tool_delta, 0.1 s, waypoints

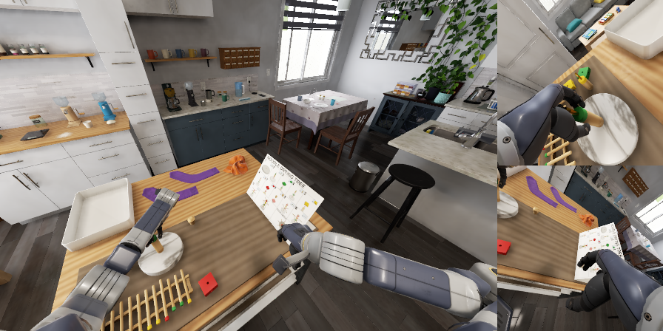R 122 514 242, 0 100 0, -26 0 97, 70, tips 15 5 125, 24 90 126, 6 89 125, -10 40 66, -22 39 60. L -412 690 377, 0 100 0, 85 0 53, 33, tips 15 -23 125, 24 -70 125, 7 -71 125, -10 -40 66, -22 -39 59. Base. Head 0 37. Camera 1705, 0 61 79, 100 0 0

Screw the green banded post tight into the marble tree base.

R500499500499500501499t500501500i500500499m500500500r500500500l501500500 L500499501500500504478t500493500i500507500m500508500r500500499l500500500 B500500500 E504501
